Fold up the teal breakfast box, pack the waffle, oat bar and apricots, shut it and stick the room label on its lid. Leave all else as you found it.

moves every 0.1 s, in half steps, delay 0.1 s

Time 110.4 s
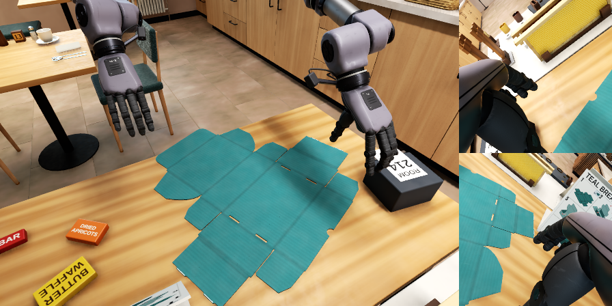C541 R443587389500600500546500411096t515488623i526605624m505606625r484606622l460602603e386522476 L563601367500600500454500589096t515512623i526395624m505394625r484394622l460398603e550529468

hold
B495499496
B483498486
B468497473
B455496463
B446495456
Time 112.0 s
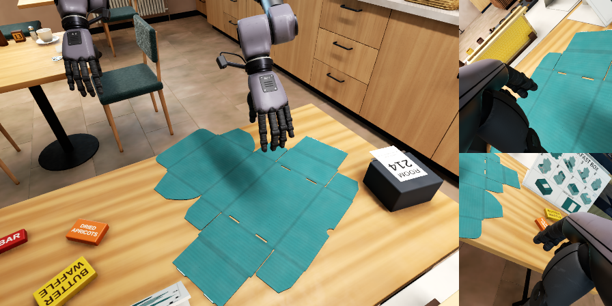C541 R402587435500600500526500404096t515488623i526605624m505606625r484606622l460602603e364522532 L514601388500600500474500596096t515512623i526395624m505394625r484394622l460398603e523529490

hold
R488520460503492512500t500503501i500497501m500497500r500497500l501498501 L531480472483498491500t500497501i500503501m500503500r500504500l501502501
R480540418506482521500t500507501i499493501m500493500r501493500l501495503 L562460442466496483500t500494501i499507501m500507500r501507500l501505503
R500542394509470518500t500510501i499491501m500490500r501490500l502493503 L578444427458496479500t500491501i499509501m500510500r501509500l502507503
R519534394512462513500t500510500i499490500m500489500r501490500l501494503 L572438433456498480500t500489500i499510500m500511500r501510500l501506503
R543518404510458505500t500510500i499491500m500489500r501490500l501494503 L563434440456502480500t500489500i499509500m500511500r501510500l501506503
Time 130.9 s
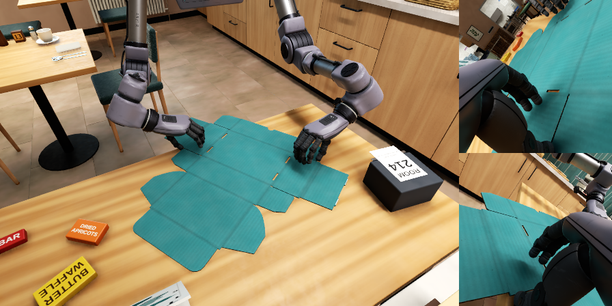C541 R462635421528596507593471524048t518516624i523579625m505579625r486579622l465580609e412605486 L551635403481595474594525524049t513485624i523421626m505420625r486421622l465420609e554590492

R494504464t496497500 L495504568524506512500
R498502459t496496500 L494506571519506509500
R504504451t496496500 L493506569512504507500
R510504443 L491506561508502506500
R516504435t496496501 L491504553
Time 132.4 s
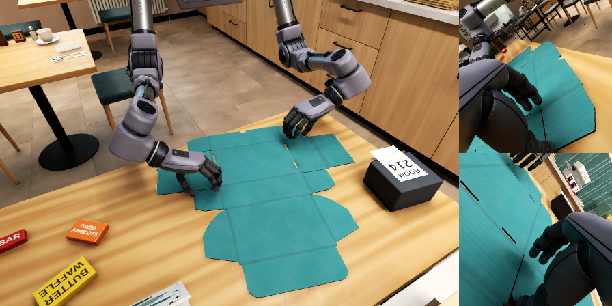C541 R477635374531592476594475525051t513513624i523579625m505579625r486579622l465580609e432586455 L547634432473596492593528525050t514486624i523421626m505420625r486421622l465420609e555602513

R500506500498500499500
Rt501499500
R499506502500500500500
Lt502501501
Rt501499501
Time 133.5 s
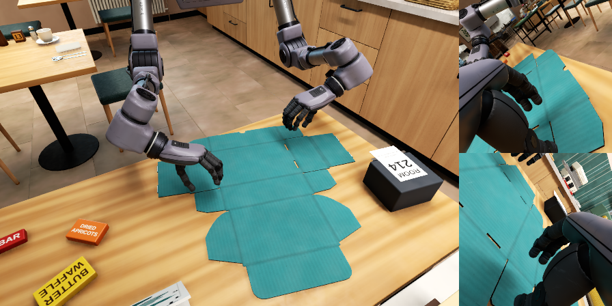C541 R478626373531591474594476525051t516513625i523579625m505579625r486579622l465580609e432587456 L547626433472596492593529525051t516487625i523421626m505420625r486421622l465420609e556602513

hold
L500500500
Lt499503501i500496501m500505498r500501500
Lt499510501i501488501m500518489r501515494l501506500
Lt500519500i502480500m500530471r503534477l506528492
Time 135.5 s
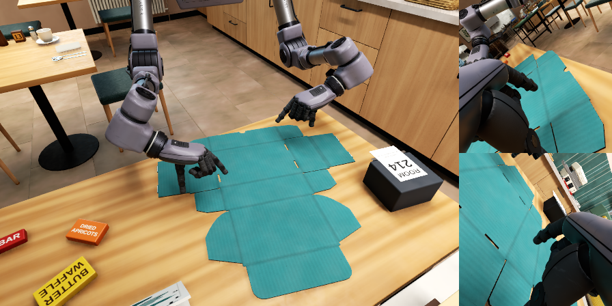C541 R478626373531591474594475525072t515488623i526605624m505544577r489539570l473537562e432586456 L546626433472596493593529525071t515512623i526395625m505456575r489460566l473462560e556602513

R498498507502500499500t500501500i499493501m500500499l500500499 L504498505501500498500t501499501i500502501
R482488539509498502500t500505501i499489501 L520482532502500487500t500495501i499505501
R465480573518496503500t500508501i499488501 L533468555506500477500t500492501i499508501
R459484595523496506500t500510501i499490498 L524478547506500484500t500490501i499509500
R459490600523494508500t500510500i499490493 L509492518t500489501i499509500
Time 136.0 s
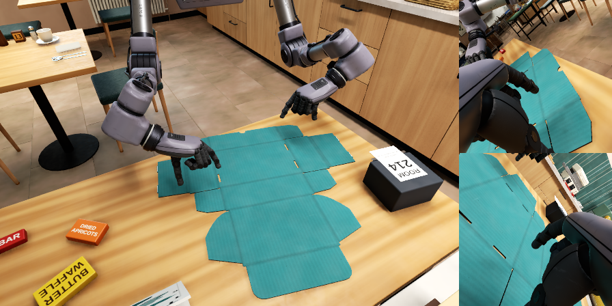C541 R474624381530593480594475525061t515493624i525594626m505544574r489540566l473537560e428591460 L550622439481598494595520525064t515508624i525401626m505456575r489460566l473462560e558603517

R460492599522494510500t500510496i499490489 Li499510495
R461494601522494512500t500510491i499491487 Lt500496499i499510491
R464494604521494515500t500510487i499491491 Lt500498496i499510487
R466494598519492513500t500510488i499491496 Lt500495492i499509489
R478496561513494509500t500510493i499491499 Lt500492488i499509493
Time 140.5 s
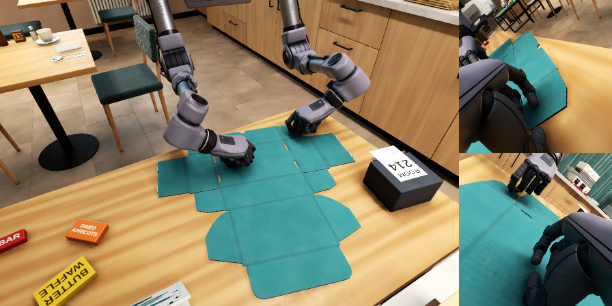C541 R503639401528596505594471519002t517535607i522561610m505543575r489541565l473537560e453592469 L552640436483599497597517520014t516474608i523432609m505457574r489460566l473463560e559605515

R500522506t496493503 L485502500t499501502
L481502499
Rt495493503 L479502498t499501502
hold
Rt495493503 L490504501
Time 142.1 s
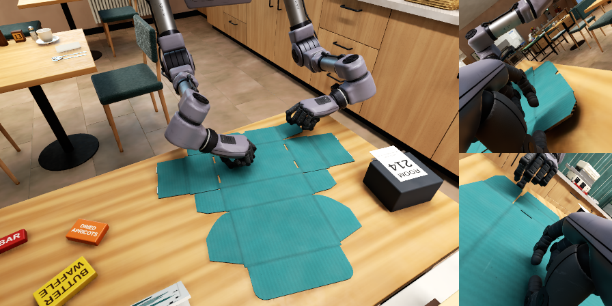C541 R504639401528596505594472519005t514533608i522561610m505543575r489541565l473537560e454592469 L548633436453588490586548518017t515477609i523432609m505457574r489460566l473463560e569603519

L490482501492500536500t501493499
L487480500494500535500
Rt497493503 L481478499494500535500t501497500
L474478497495500531500
L465482496497500524500t501502502
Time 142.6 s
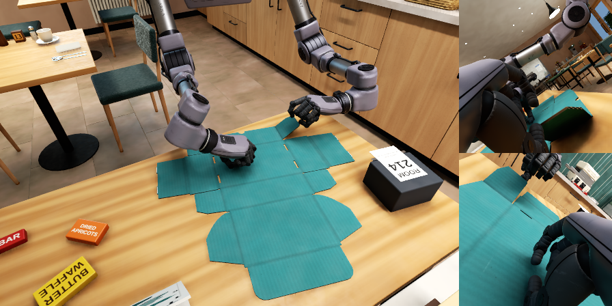C541 R504639401528596505594472519005t515533608i522561610m505543575r489541565l473537560e454592469 L546627435429568485567573514010t516469606i523432609m505457574r489460566l473463560e574602519

Rt497493503 L457488494498500513500t500504503
L448496494499500498500t500506504
Rt497492503 L441500492504500484500t499506503
Rt498492503 L447498491505500476500t500504501
L453502491506500471500
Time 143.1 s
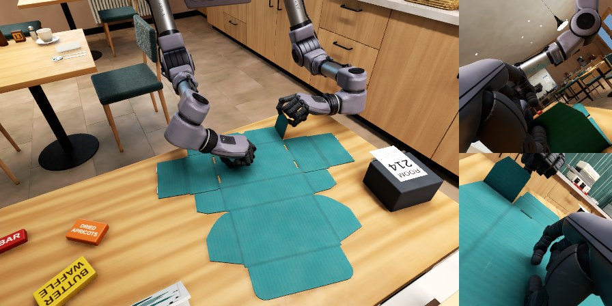C541 R504639401528596505594472519004t515533608i522561610m505543575r489541565l473537560e454592469 L534624433425565485563576513014t516473609i523432609m505457574r489460566l473463560e567604518

L457510494507500469500t500502500
L457516494507500467500
L458522493507500467500t499500500
L458530492505500469500
L460542493504500478500
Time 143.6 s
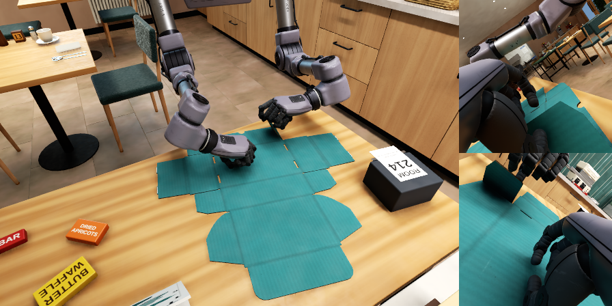C541 R504639401528596505594472519005t515533608i522561610m505543575r489541565l473537560e454592469 L523627431447584489582554517017t516476609i523432609m505457574r489460566l473463560e550607514

L465548496502500487500t500499500
L479532500
Rt498492503 L494506502t500499500
Rt498491503 L505462503499500498500t500498500
L510424499498498494500
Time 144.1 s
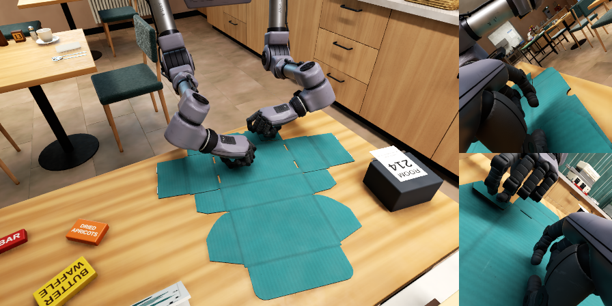C541 R504639401528596505594472519005t515533608i522561610m505543575r489541565l473537560e454592469 L517635429457590491588544518016t515476609i523432609m505457574r489460566l473463560e539606512

L527410492494496485500t500499499
L538422487490494480500
L531452491494496485500
Lt500501500
L501500502500500500500
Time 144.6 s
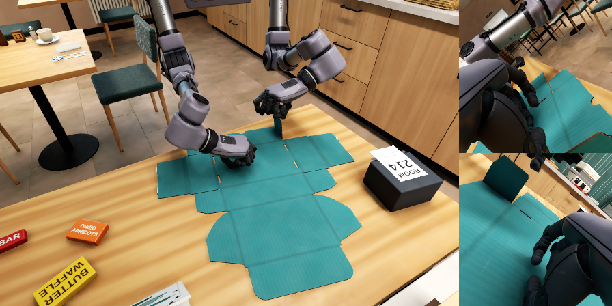C541 R504639401528596505594471519005t516532609i522561610m505543575r489541565l473537560e454592469 L524617427468594485592534519015t515474608i523432609m505457574r489460566l473463560e539605508

hold
hold
Rt497492502
hold
hold
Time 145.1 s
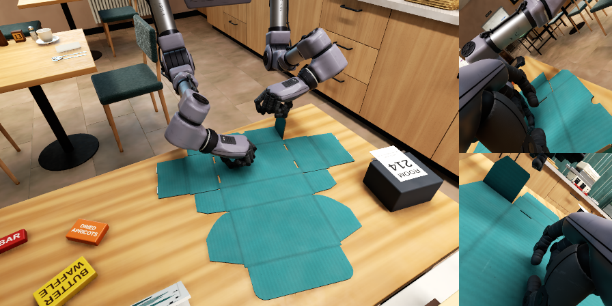C541 R504639401528596505594472519005t516532608i522561610m505543575r489541565l473537560e454592469 L524616427468594484592534519015t515475608i523432609m505457574r489460566l473463560e540605508

L516500485494498495500
L545500455485494492500
L567500436480492487500
Rt498491503 L576500432477492486500
L570502433475492486500
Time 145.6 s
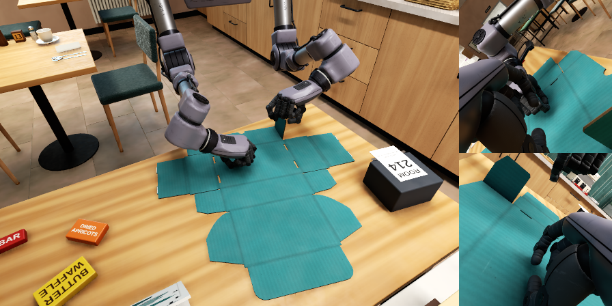C541 R504639401528596505594472519005t515532608i522561610m505543575r489541565l473537560e454592469 L535616416476593473593530520015t515475608i523432609m505457574r489460566l473463560e546603504

L570504433475492486500
L570512433477492486500
Rt498492503 L566524435481492487500
L560540436483494486500
L557554439483494486500
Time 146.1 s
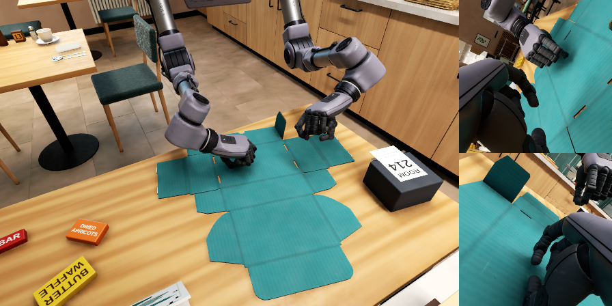C541 R504639401528596505594472519005t515532608i522561610m505543575r489541565l473537560e454592469 L554620397488588455595523520015t515475608i523432609m505457574r489460566l473463560e557597497

L545572453488496489500
L529588473493498492500
L511580488496498495500
L499552498
L489526499
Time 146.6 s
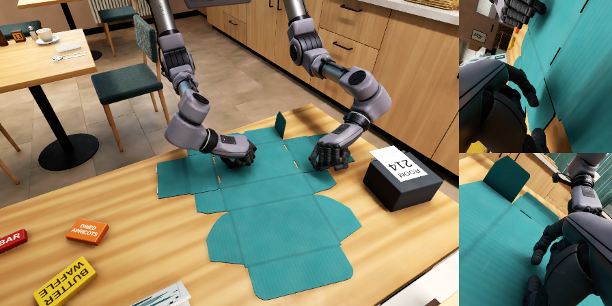C541 R504639401528596505594472519005t516532609i522561610m505543575r489541565l473537560e454592469 L563638388496586449596518521015t515475608i523432609m505457574r489460566l473463560e561591490

L483508499
L479504500
Rt497492503 L479504500500500500500
L485504500
hold
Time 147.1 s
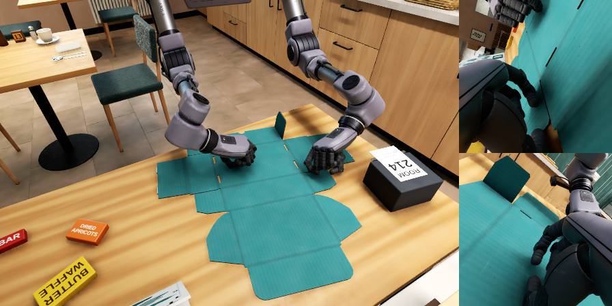C541 R504639401528596505594472519005t516532609i522561610m505543575r489541565l473537560e454592469 L560640387496585448596517521016t515476608i523433609m505457574r489460566l473463560e558591489

L488504501t501498500
hold
R494526508503498495500t497493503
L492498500498500509500
L494486500495498518500t502496499
L496478499493494527500t502495499
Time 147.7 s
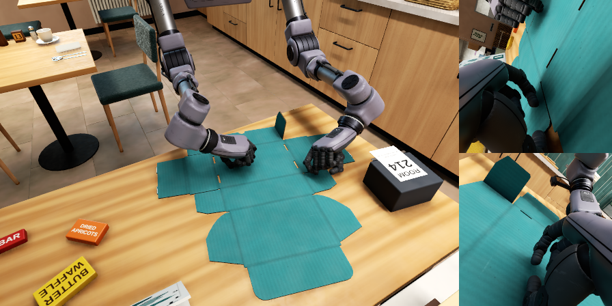C541 R504639401528596505594471520005t516532608i522561610m505543575r489541565l473537560e454592469 L559639387495585448596519521018t515477609i523432609m505457574r489460566l473463560e558591489

L496478499493494533500t502494498
Rt497493503 L494482500492494536500
L494482500490494536500t501492497
L494484500490494536500
L492486500490494536500t502491498
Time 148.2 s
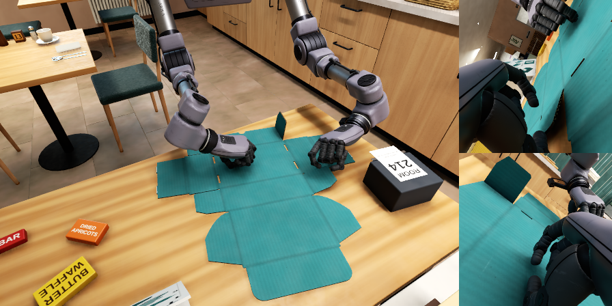C541 R504639401528596505594471519005t515532608i522561610m505543575r489541565l473537560e454592469 L559633386476577441586545524018t515478609i523432609m505457574r489460566l473463560e565591492

L489484499489492534500
L485484500489492534500
L480482497489494534500t503494499
Rt498494503 L474480495489494533500
L466482491491496526500t503498501
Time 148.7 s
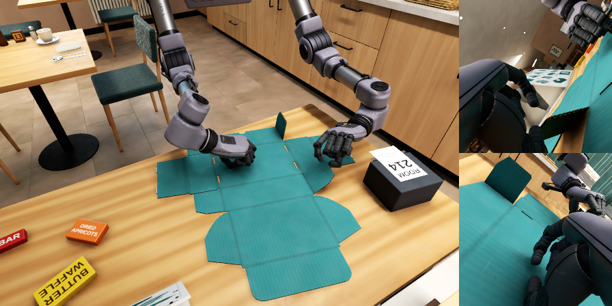C541 R504639401528596505594471519005t515532608i522561610m505543575r489541565l473537560e453592469 L557627385459561432566571524011t515471606i523432609m505457574r489460566l473463560e570591494

L458488492495498518500t502502502
L449494488500500506500t502505504
L442500488503504491500t501506504
L449498488506508479500t500505503
L453500491509508472500t500504502
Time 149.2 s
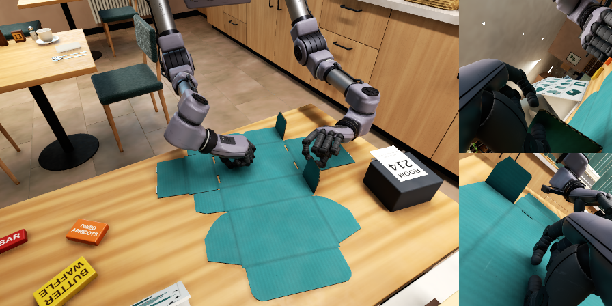C541 R503639401528596505594471520004t515533608i522561610m505543575r489541565l473537560e454592469 L546623381454555430559577522012t517471608i523432609m505457574r489460566l473463560e564592492

Rt499493503 L458506493509510468500t499503501
R498524509 L459514495509510468500
L458520493509510468500t499501500
L457528494509510468500
Rt498493503 L461538495507508475500
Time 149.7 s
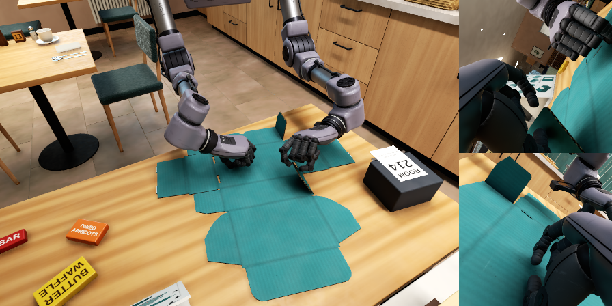C541 R504639400528596505594471520005t516532608i522561610m505543575r489541565l473537560e454592469 L535626379466571439580556521017t516476610i523432609m505457574r489460566l473463560e553592488

L463550496506504484500t500499499
L475544499503502491500
L488520501t500498499
L501484504
L504454505t500499500
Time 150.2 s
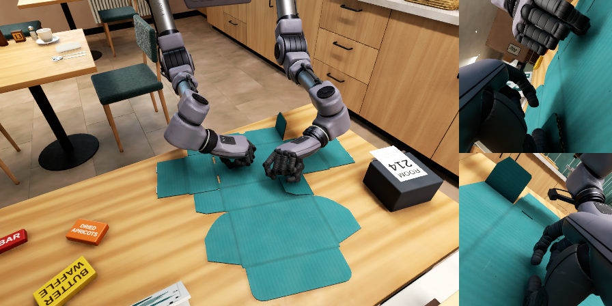C541 R504639401528596505594471520005t515532608i522561610m505543575r489541565l473537560e454592469 L528635378474578443588544519016t515475608i523432609m505457574r489460566l473463560e547588484

L508436512506502498500
L514434521515506494500
L519442530522508491500
L522450531525510493500
L516466527519508494500
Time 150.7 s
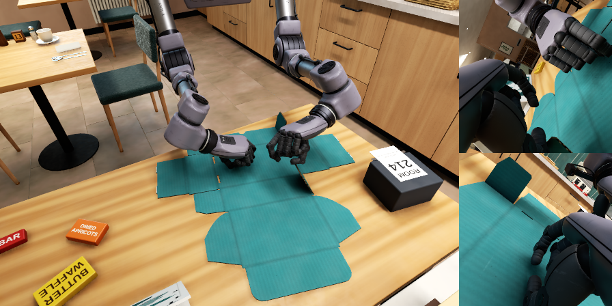C541 R504639401528596505594471520005t515532608i522561610m505543575r489541565l473537560e454592469 L531621382475584451590539520015t516474608i523432609m505457574r489460566l473463560e546590485

L508486514510504497500
hold
hold
hold
hold
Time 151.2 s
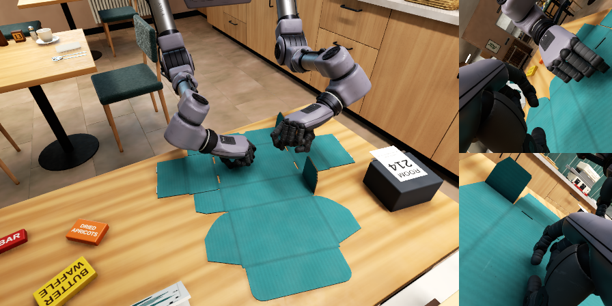C541 R504639401528596505594471520005t515532608i522561610m505543575r489541565l473537560e454592469 L533616385476588460592534520015t516474608i523432609m505457574r489460566l473463560e547589484

hold
L499502504
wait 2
L501502502
hold
R494514508t499491503i500502500
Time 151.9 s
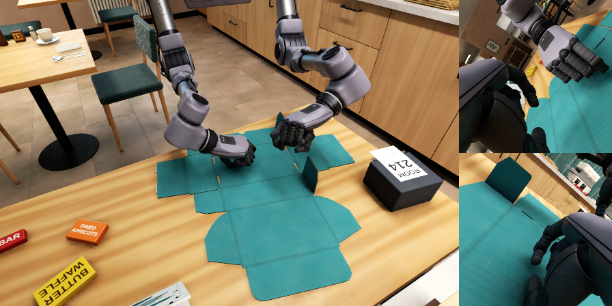C541 R504639401528596505594471520005t515532608i522561610m505543575r489541565l473537560e454592469 L533616386476588460592534520015t516474608i523432609m505457574r489460566l473463560e547589484

R483478507503498497500t499487503i501505500
R468440505502496499500t500484504i501507500 L497502509504500501500t500499500i500502500
R448418507501498502500t501494499 L483502534517506501500t500496500i500505500
R431426514499500504500t501503497i500502500 L475502557530510504500
R415458529500500506500t501507497 L469508572537512504500i500505500
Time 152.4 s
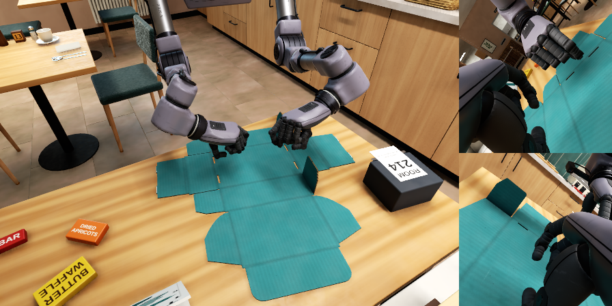C541 R495626402527596505594473521022t515519611i523568610m505543575r489541565l473537560e450594470 L531617391474591468592533520011t516472608i522436610m505457574r489460566l473463560e546589485

R407486540500498508500 L467522570537512504500t500498500
R403500545500498508500 L467548551528510504500t500498500
R401502546500500508500 L471572529518508503500t500498500
R401502546500500508500 L477586513509504502500t500499499i500503499m500500499r500500499l500500499
R410504541500500508500 L482584503t501495498i500507497m500500497r500500497l500500498
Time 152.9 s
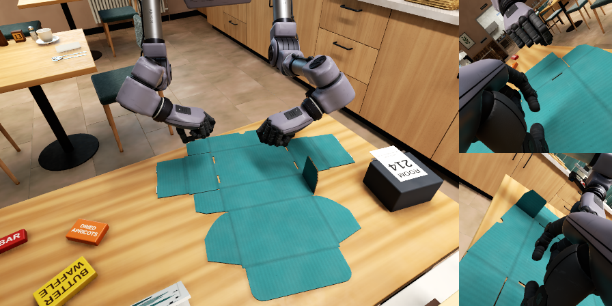C541 R470623413520598503596480521015t516525609i523567610m505543575r489541565l473537560e432601478 L523628405470595493593531520006t516469608i522439609m505457574r489460566l473463560e542592487

R447504524 L490560501t500501500i500501500m500500499r500501500l500499500
R483502507 L498536501t499500501i500497501m500500501r500500501l500500501
R502500499 L504522501t499501501l500500501
L503526503
Lt498504502
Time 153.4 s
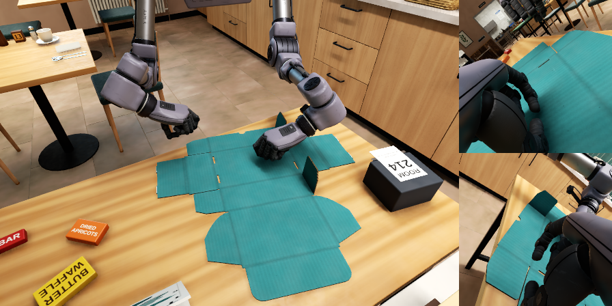C541 R461623417517598504596483521015t516525609i523567610m505543575r489541565l473537560e420603483 L521639405470595493593531520001t518464606i522440609m505457574r489460566l473462560e541592488

Lt497506503
Lt496507503
Lt495508504
Lt495509504
Lt495510504
R498500501 Lt494510504
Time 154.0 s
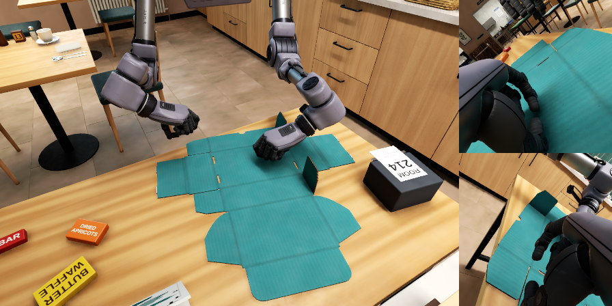C541 R461623417517598504596483521015t516525609i523567610m505543575r489541565l473537560e420603483 L521639405472596493593529521001t518464607i522439609m505456574r489460566l473462560e540592488

R496500501 Lt494511504
hold
Lt494511503
L502524506t493511503
hold
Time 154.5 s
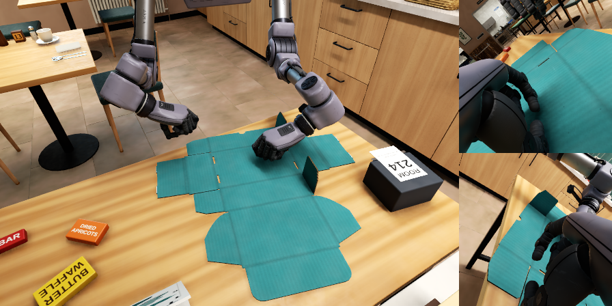C541 R460623417517598504596483521015t516525609i523567610m505543575r489541565l473537560e419603483 L521639405472596493593529521003t517466608i522439609m505456574r489460566l473462560e540592488

R502518501 Lt493511503
R507544502500502500500 Lt493512503
R507564502
R505568503500502500500
R502556501
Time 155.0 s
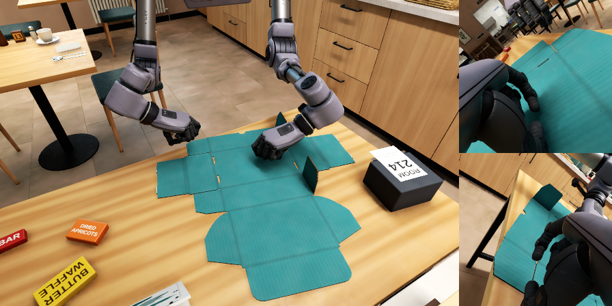C541 R461632417517598504596482520015t516525609i523567610m505543575r489541565l473537560e421604485 L520639405472596493593529521003t516467608i522439609m505456574r489460566l473462560e540592488

R504538501 Lt493512503
R509520502
R516508504 Lt493512503
R521504506t499500500 Lt493512503
R523504506
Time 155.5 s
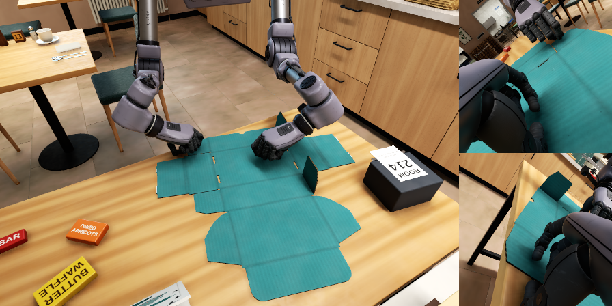C541 R462640417517599504596483520015t516525608i523567610m505543575r489541565l473537560e424605487 L520639405472596493593529521005t516468608i522439609m505456574r489460566l473462560e539593488

R520502504
R511502503t500500501 L506526505
hold
Rt499501501 Lt496510502
Lt497510502
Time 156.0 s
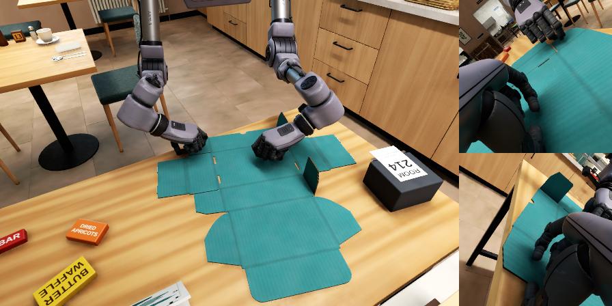C541 R465640418516599503597483520016t516524608i523567610m505543575r489541565l473537560e427605487 L521639405472596492593529521006t513469608i522439609m505456574r489460566l473462560e540592488

hold
Rt499502501 Lt498509502
Lt499508502
Lt499508501
Rt499503501 Lt499507501
R506496505502500491500 Lt499507500
R507484504503500482500t499503500 Lt500506500
R505478503507500473500
R505476503507500467500t500506498 Lt500507502
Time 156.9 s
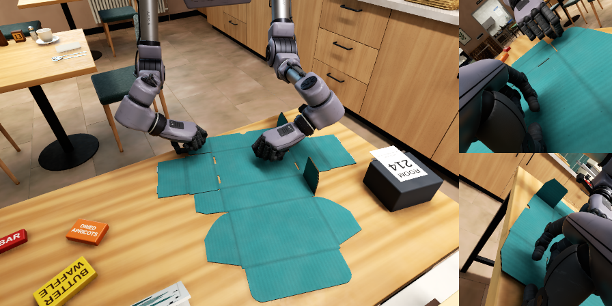C541 R466638418524597505595476519019t515522610i523567610m505543575r489541565l473537560e425605487 L521639404472596492594529521005t515469606i522439609m505456574r489460566l473462560e540592488

R503478503508500462500r500499501 Lt500508502
R503480503508500462500t500507498
R505482503508500462500t501508498
R507482504508500462500t501508498 Lt499507503
R510482505508500462500t501508498
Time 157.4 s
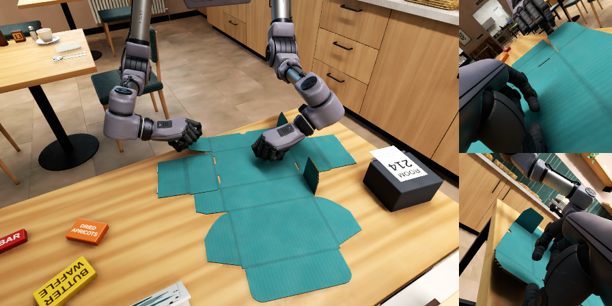C541 R466632418553584511583446516017t515524609i523567610m505543575r489540566l473537560e413603486 L521639404472596492594529521006t515469605i522439609m505456574r489460566l473462560e540592488

R512482507508498462500
R517480508506500465500
R523478508507500469500t501502501
R533480511507500475500t500499502
R541484513503500482500t500497502 Lt500508502
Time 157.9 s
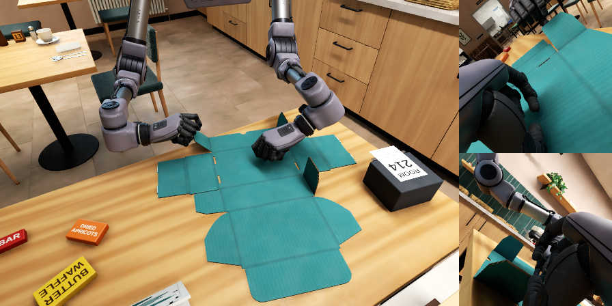C541 R470625419575564515563423513009t516531606i523567610m505543575r489540566l473537560e410601484 L521639404472596492594529521006t515469606i522439609m505456574r489460566l473462560e540592488

R548490515501500496500t500497501
R552496514499500511500t500497501
R552500514496500522500t500497501
R550502514494500529500
R545508512493500533500
